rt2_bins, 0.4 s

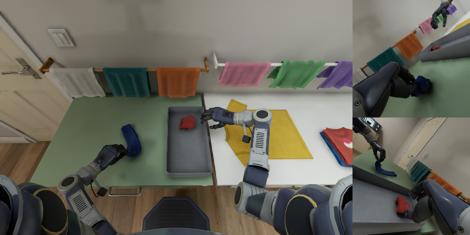R 486 -154 953, 17 44 -88, 33 82 47, 37, tips 15 21 124, 21 73 125, 4 73 125, -13 73 122, -28 76 109. L 369 260 872, 48 -29 -83, -71 43 -56, 0, tips 20 -44 123, 22 -58 127, 5 -51 124, -13 -47 122, -28 -49 110. Base. Head 0 55. Camera 105 0 1559, 57 0 -82, 0 -100 0

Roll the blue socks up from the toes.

0 128 128 128 128 128 128 156 128 128 128 128 128 128 128 128 128 128 128 128 128 128 128 105 142 109 121 116 130 255 128 128 128 128 128 128 128 128 128 128 128 128 128 128 128 128 128 128 128 128
